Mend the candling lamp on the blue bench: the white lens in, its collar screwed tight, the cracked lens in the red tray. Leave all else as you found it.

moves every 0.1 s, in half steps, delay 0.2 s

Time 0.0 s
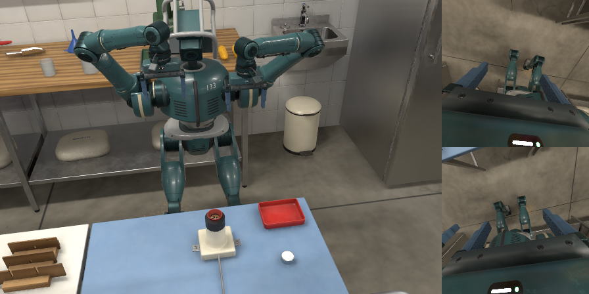C535 R449654541500600500401500488110e385620575 L515673554499600499401499489110e576632597

hold
R500496500 L500496500
R500486500e500486500 L500486500e500486500
R500472500e500470500 L500472500e500470500
R500458500e500458500 L500458500e500458500
R500450500e503456501 L500450500e498456501
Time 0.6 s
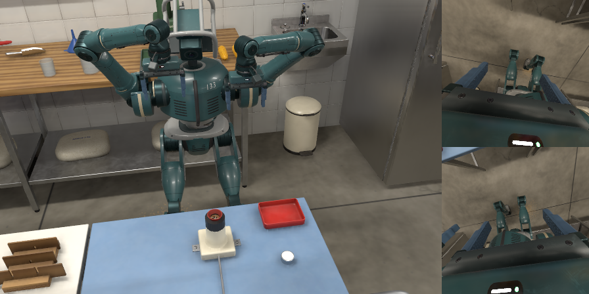C535 R449651541500600500401500488110e385618575 L515669554499600499401499489110e576629597

R500450500e503456501 L500450500e498456501
R500450500e502456499 L500450500e498456501
R500454500e500456500 L500454500e500456500
R500458500e500458500 L500458500e500458500
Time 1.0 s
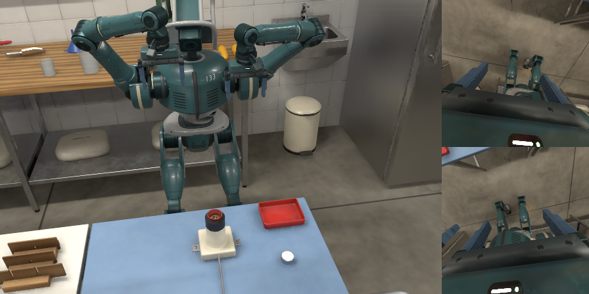C535 R449640541500600500401500488110e385608575 L515659554499600499401499489110e576620597

R500460500e500458500 L500460500e500458500
R500460500e500458500 L500460500e500458500
R500460500e500458500 L500460500e502458499
R500458500e500458500 L500458500e502458499
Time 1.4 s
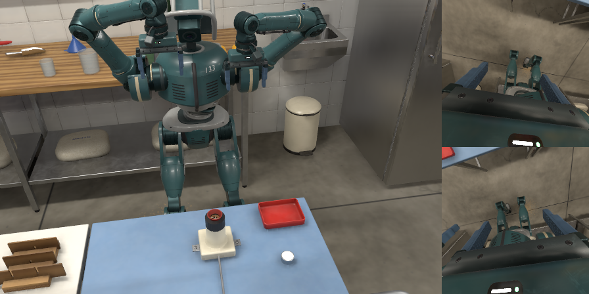C535 R449633541500600500401500488110e385602575 L515651554499600499401499489110e576614597

R500458500e500458500 L500458500e500458500
R500460500e500460500 L500460500e500458500
R500464500e497460499 L500464500e502460499
R500474500e495462498 L500474500e504464498
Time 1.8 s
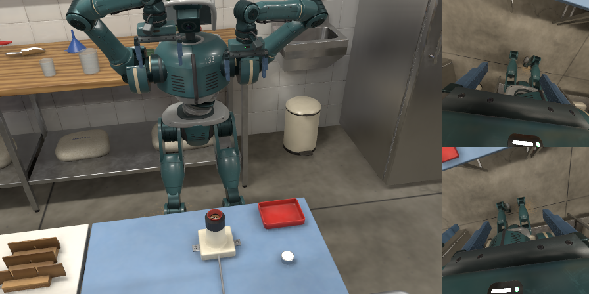C535 R449624541500600500401500488110e385593575 L515643554499600499401499489110e576605597

hold
R500498500
hold
hold
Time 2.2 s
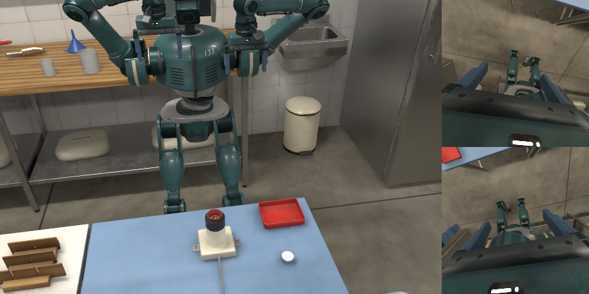C535 R449620541500600500401500488110e385586575 L515638554500600499401499489110e576598597

hold
L500498500
B506500498
B517500495
B530499492
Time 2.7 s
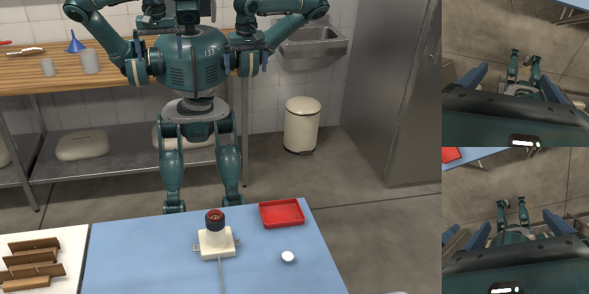C535 R449620541500600500401500488110e385586575 L515638554499600499401499489110e576598597

B543499489
B553498485
B561498483
B565498482
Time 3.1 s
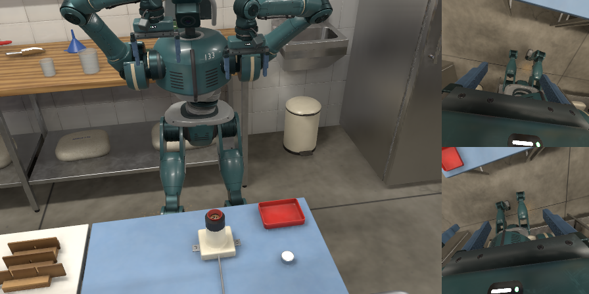C535 R448619531500600500400500490110e385586566 L514638543499600499400499491110e576598584

B567498481
B566497481
B561497483
B555498485
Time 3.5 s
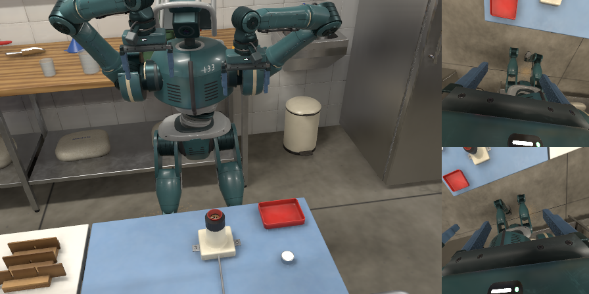C535 R445620505500600500400500495110e383586544 L512638514499600499400499496110e576598552

B546499487
B536499489
B522499493
B510500497
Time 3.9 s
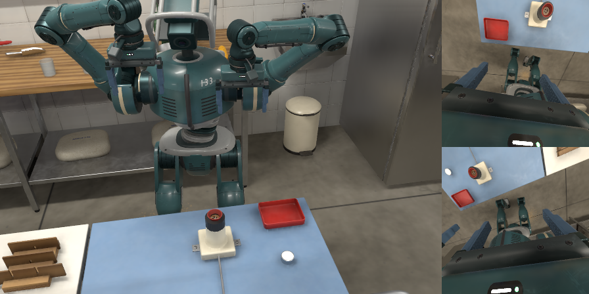C535 R441620483500600500400500500110e381586524 L508638488499600499400499501110e574598524

hold
hold
hold
hold
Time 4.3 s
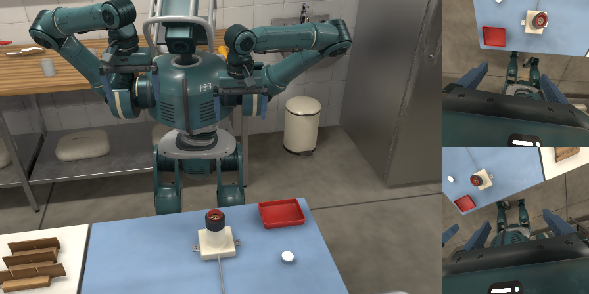C535 R440620477500600500400500501110e380586519 L507638482499600499400499502110e573598516

hold
hold
R507508496500526500463 L512512501500500500460
R513518491500556500500 L524526498500500500460
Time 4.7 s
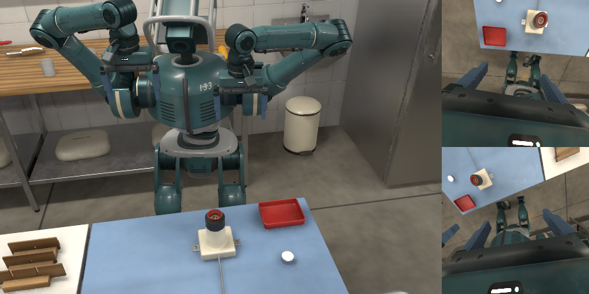C535 R440620478500600500400500501110e380586519 L507638482499600499400499502110e573598517

R529534482500584500500 L550550496500500500460
R540548474500600500500e530498479 L571570496500500500460
R552564465500608500500e535504463 L585586497502500499465e568572525
R558574460500608500500e542508457 L588592495e566578530
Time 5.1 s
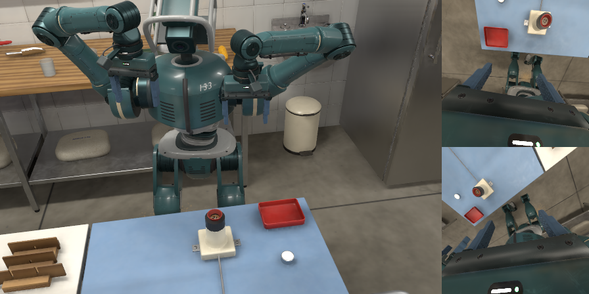C535 R443623476500600500406500535089e383585520 L512644482499600499400499502090e578603517

R561580458500612500500e551508456 L586590495e562582535
R562580460500610500500e558508460 L578580497e550578534
R562580460500612500500 L558560498
R561578458497610499500e568512466 L536536499
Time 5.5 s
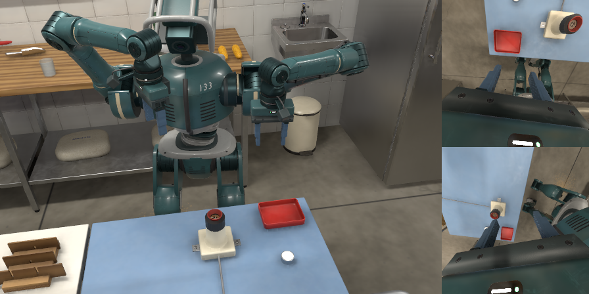C535 R455638468500600500458499591073e392586511 L530662481500600500400500502055e591619523

R561578458497610499500 L517516498
R559580457497610499500
R560580459499610498500e574528465
R558582460499610498500e562542455
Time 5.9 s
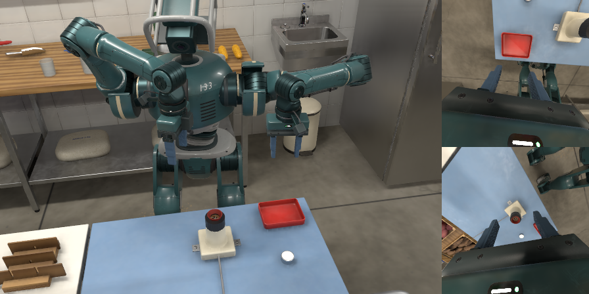C535 R469657459500600500544500590073e412589503 L539671480500600500400500502055e597628528

R554586462500610500500e548556447
R549586464498610501500e537568442
R540582474498612501500e523568446
R526570481497610499500e512556459
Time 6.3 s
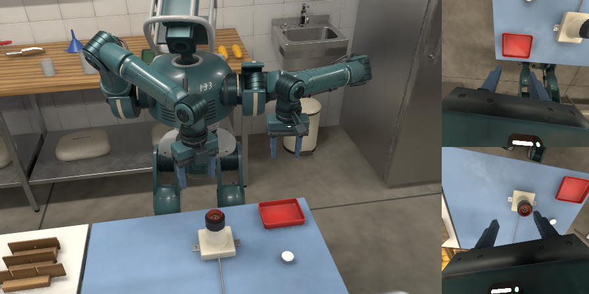C535 R480672452500600501591500541073e421596495 L539671480500600500400500502055e597628528

R515552490497612499500e505540472
R508532493497608499500e499526482
R504518498500592500500e500514491
R500512500500574500500e499508494
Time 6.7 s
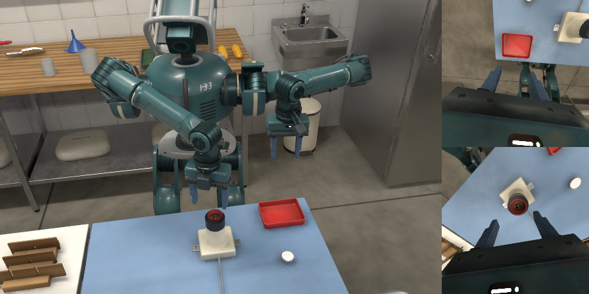C535 R486687448500600500593500463073e425608486 L539671480500600500400500502055e597628528

R500508500500542500500e495508496
R500504500500516500500e494508494
hold
hold
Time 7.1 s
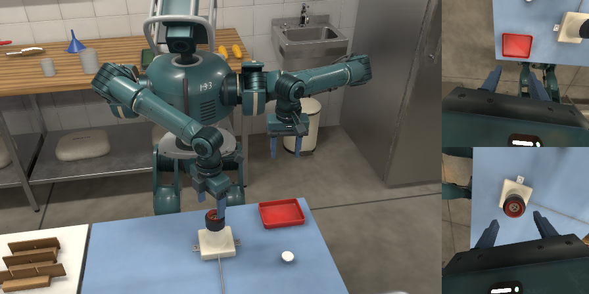C535 R486690448500600500562500422073e425611485 L539671480500600500400500502055e597628528

hold
R504512503500500500495
R507526505
R509546509
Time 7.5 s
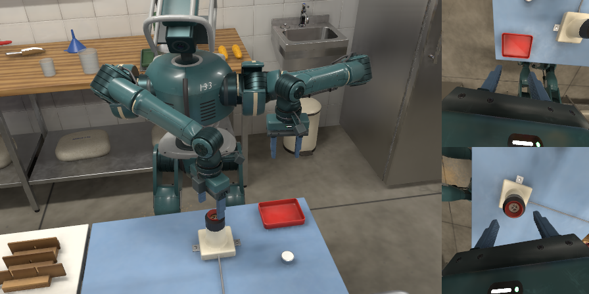C535 R486690448500600500561500421073e424611484 L539671480500600500400500502055e597628528

R508558507e505532484
R505554504e497538481
R501540502e497530486 L500500500
R500526500
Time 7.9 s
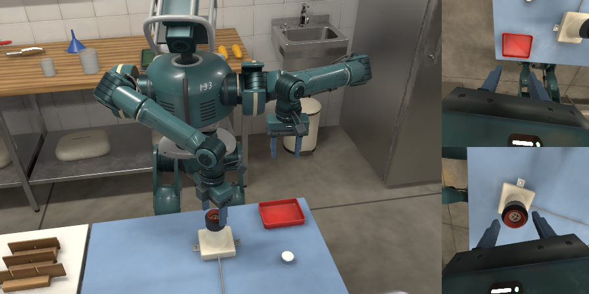C535 R488701450500600500561500421068e426618481 L539671480500600500400500502055e597628528

R500518500
hold
hold
hold
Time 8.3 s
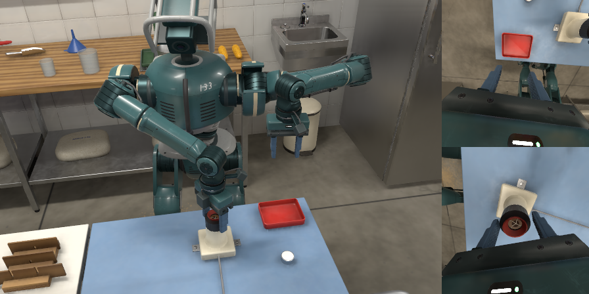C535 R488705450500600500561500421068e426620480 L539671480500600500400500502055e597628528

R500500500500500500460
R500500500500500500460
R500500500500500500460
R500500500500500500460
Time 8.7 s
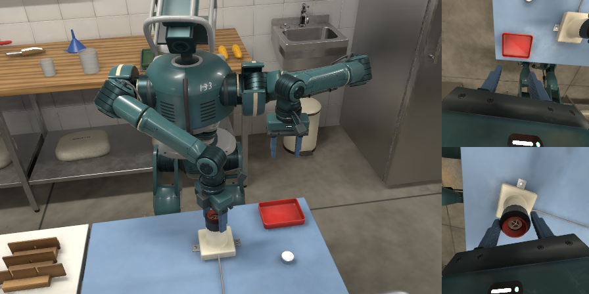C535 R488705450500600500561500421056e426620480 L539671480500600500400500502055e597628528

R500500500500500500490
R500500500500500500490
R500500500500500500490
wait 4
R500500500500472500500
R500500500500440500500
R500500500500410500500
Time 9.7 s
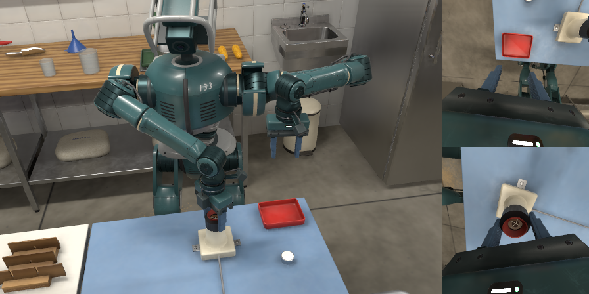C535 R488705450500600500562500422055e425621480 L539671480500600500400500502055e597628528

R500498500500392500500
R500498500500382500500
R498498501502380499500
R498498501503380501500
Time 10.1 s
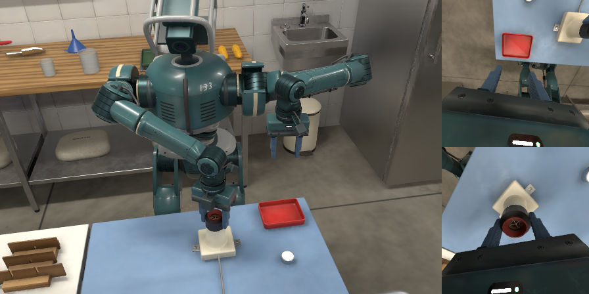C535 R488705449500600500594500467055e423623478 L539671480500600500400500502055e597628528

R498498501501380502500
R496498502501382502500
R496498502501382502500e491512496
R496498500501378502500
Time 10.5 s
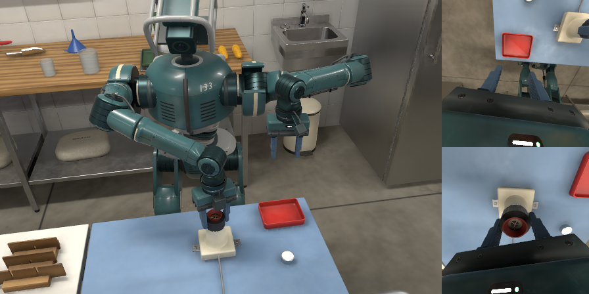C535 R489705449500600500587500550055e421629476 L539671480500600500400500502055e597628528

R496498500501380502500
R495496498501380502500
R495496498501380502500
R495496498501382502500
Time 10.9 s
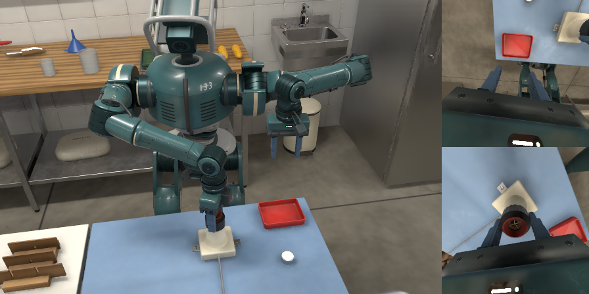C535 R489705450501600500509500600055e419633475 L539671480500600500400500502055e597628528

R494496497501382502500
R494496497501380502500e497504499
R495496496501380502500
R495496496501382502500
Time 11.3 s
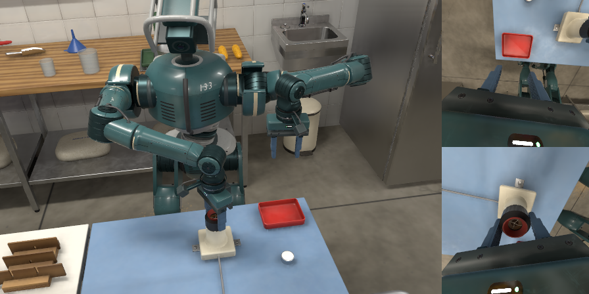C535 R489705450501600500431501572055e418636474 L539671480500600500400500502055e597628528

R495496496499380503500
R497494495499382503500
R497494495499384503500
R497494495499402503500
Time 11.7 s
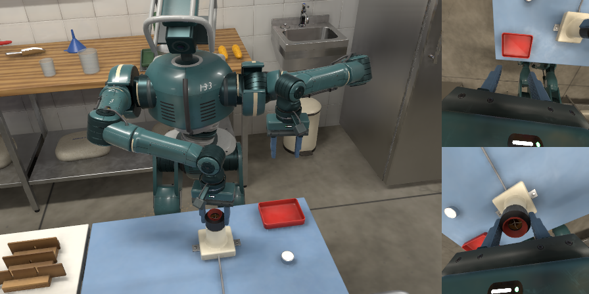C535 R489704450501600500400501506055e417638474 L539671480500600500400500502055e597628528

R499494494499422503500
R499494494499454503500
hold
hold
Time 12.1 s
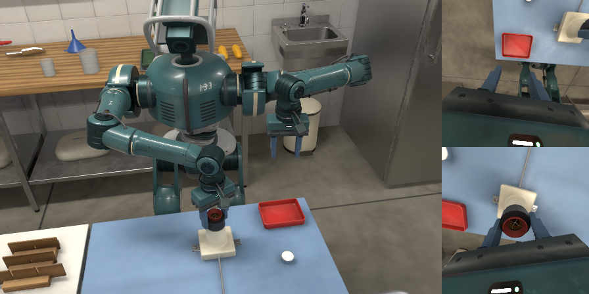C535 R488704450501600501421501439055e416640473 L539671480500600500400500502055e597628528

hold
R500500500500500500500
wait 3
R500500500500500500510
R500500500500500500509
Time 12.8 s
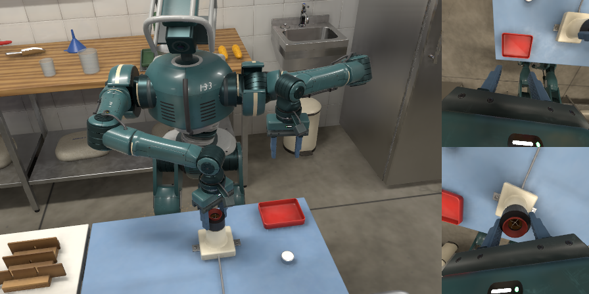C535 R488704450501600501426501433055e416641473 L539671480500600500400500502055e597628528

hold
hold
R500500500498512501500
R501498497498538501500
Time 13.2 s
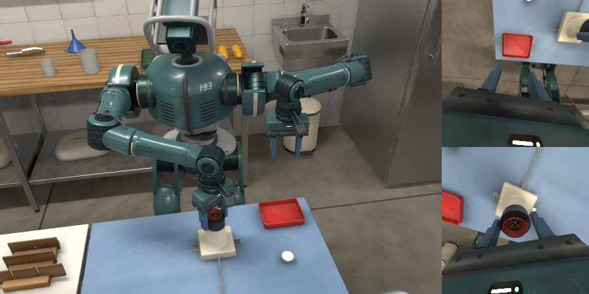C535 R488704450501600501426501432064e416641473 L539671480500600500400500502055e597628528

R501496497498568501500
R501496497500596500500
R500498500500612500500
R500500500500618500500
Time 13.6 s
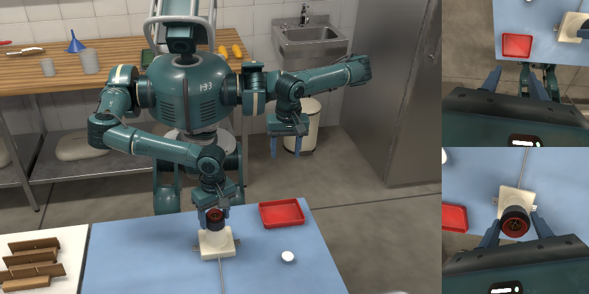C535 R488704450500600500408500461064e417639473 L539671480500600500400500502055e597628528

R500500500500620500500
R500500500500620500500
R500500500497620499500e502482504
R500500500497622499500
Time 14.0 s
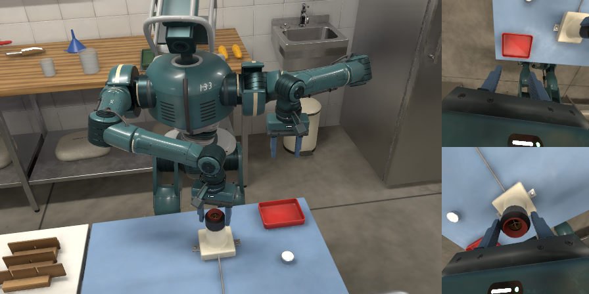C535 R488704450500600500406500533064e417638474 L539671480500600500400500502055e597628528

R498502501500620500500
R500502500500620500500
R500502500500620500500e507480505
R500500500499622498500
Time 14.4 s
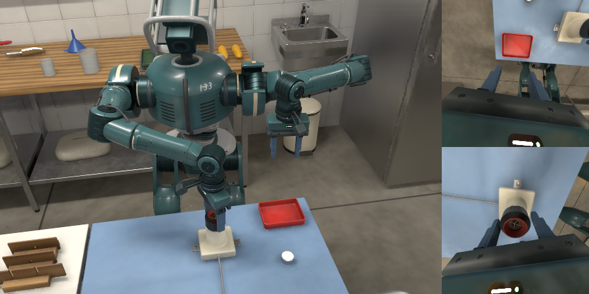C535 R488704450500600500473500596064e418635474 L539671480500600500400500502055e597628528

R500498500499620498500
R500500500500620500500
R500500500500620500500
R500502500500618500500
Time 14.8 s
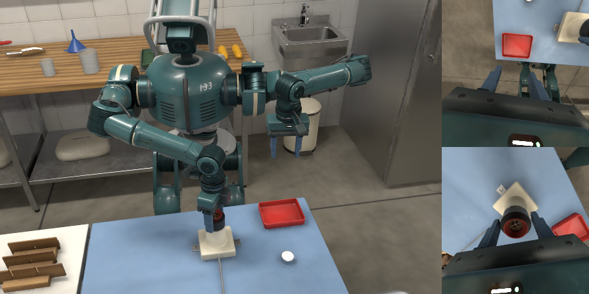C535 R488704450500600500547500588064e419631475 L539671480500600500400500502055e597628528

R500500500498620501500
R500500500498620501500
R501500502500620500500e513474511
R498500501500618500500
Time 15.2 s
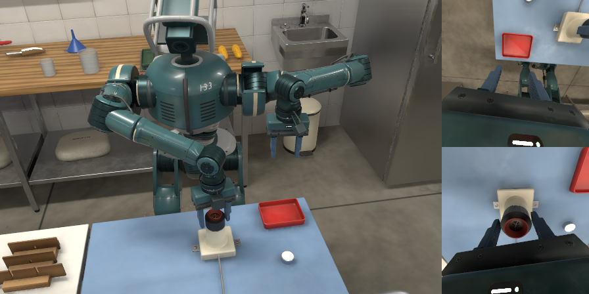C535 R488704450500600500599500512064e421627477 L539671480500600500400500502055e597628528

R500500500500614500500
R500500500500596500500
R500500500500568500460
R500500500500536500460
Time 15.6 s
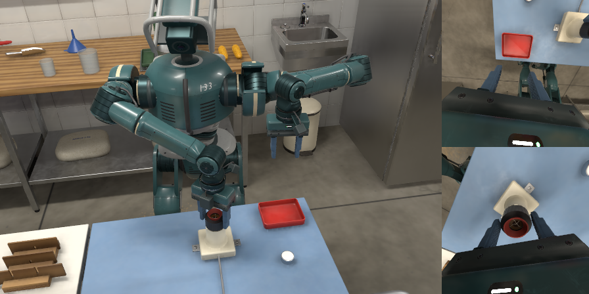C535 R488704450500600500582500442064e423623479 L539671480500600500400500502055e597628528

R500500500500512500460
R498500501500500500490
R498500501500488500490
R498500501500460500490
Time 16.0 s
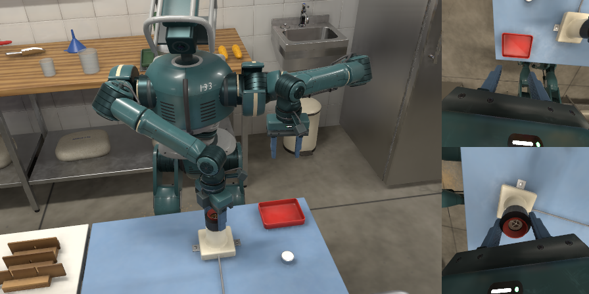C535 R488704450500600500559500419055e424622479 L539671480500600500400500502055e597628528

R498500501500430500500
R498500501500402500500
R498498501501382502500
R498498501501374502500
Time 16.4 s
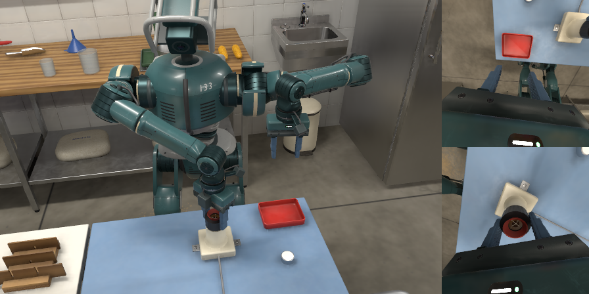C535 R488704450500600500583500444055e423624478 L539671480500600500400500502055e597628528

R498498501501376502500
R498498501501376502500
R498498501501376502500e493514495
R496498502501374502500
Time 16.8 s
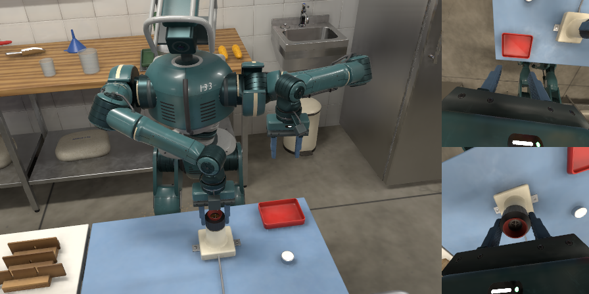C535 R489704450500600500599500517055e421628476 L539671480500600500400500502055e597628528

R496498502501376502500
R496498502501378502500
R496496502501376502500
R498496501501378502500
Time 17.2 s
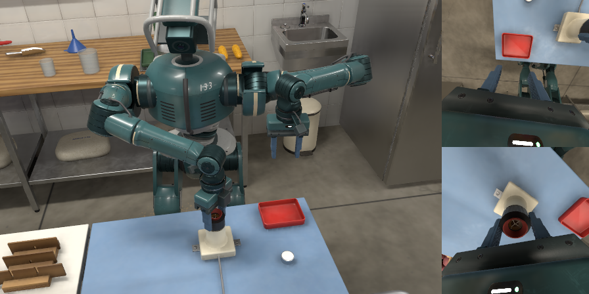C535 R489704450501600500549500587055e419632475 L539671480500600500400500502055e597628528

R497496499501376502500
R497496499501378502500e497508499
R497496499499374503500
R497496499499376503500
